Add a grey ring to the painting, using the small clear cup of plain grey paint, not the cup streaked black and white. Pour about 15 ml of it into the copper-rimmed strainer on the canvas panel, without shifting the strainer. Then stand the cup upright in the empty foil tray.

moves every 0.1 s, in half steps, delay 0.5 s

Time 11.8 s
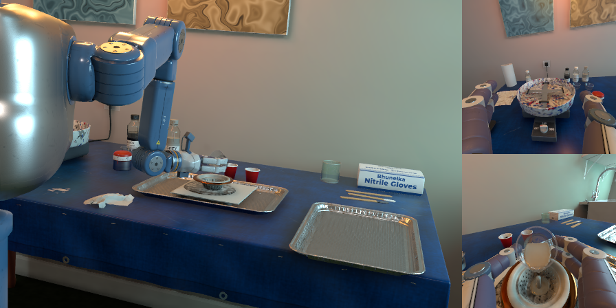C511 R495581610575509566566500425045t500465645i512528647m488525647e458495560 L317534606518507598597516481126t500575645i512426647m488426647e288461505

R501498496501500498500
hold
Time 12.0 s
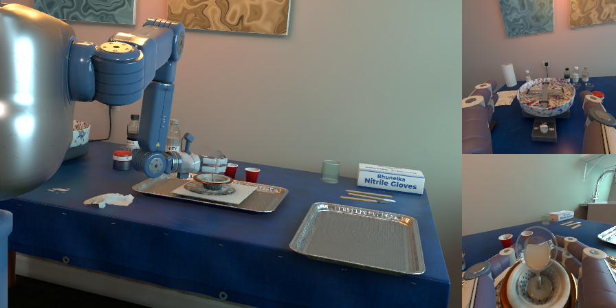C511 R495581610575506566566500425045t500465645i512528647m488525647e457496560 L317534606518507598597516481126t500575645i512426647m488426647e288461505

hold
hold
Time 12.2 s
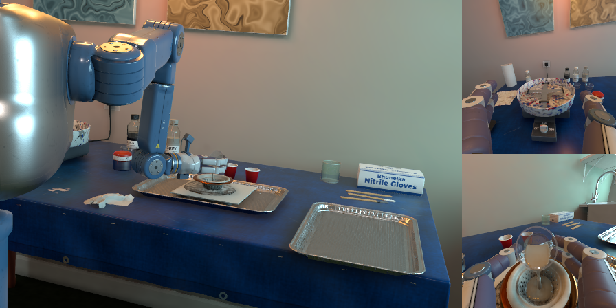C511 R495581610575506565566500424045t500465645i512528647m488525647e457497561 L317534606518507598597516481126t500575645i512426647m488426647e288461505

hold
hold
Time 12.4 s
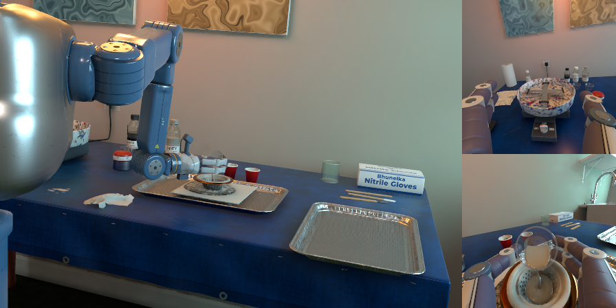C511 R495581610575505565566500424045t500465645i512528647m488525647e456497561 L317534606518507598597516481126t500575645i512426647m488426647e288461505

R503496495
hold
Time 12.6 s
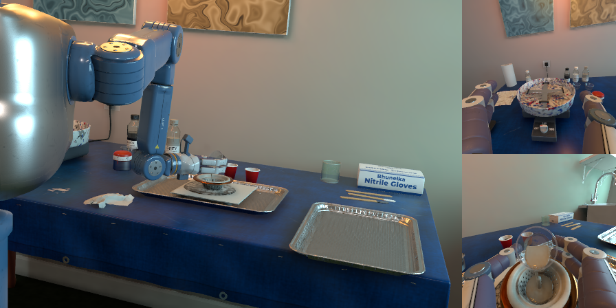C511 R495582610575505566566500425045t500465645i512528647m488525647e457497561 L317534606518507598597516481126t500575645i512426647m488426647e288461505

hold
hold
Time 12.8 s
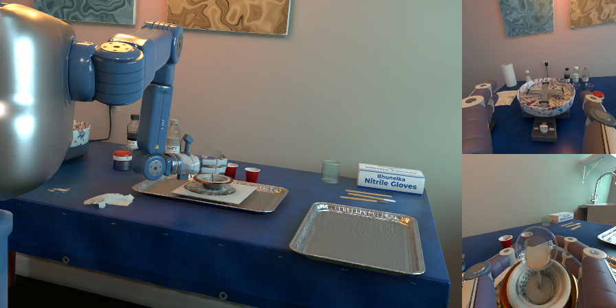C511 R495581610575505566566500425045t500465645i512528647m488525647e457497561 L317534606518507598597516481126t500575645i512426647m488426647e288461505

R502498497499500502500
R501496498495500504500
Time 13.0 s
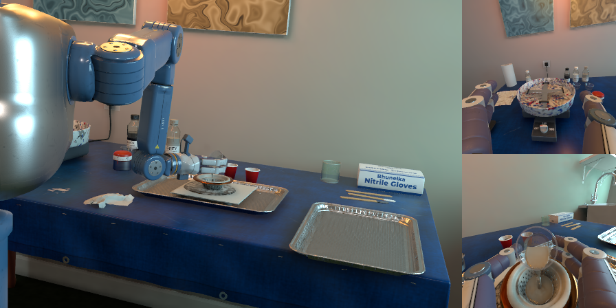C511 R495581610575505566566500425045t500465645i512528647m488525647e457497561 L317534606518507598597516481126t500575645i512426647m488426647e288461505

R503494499489500512500
R506492499485500519500
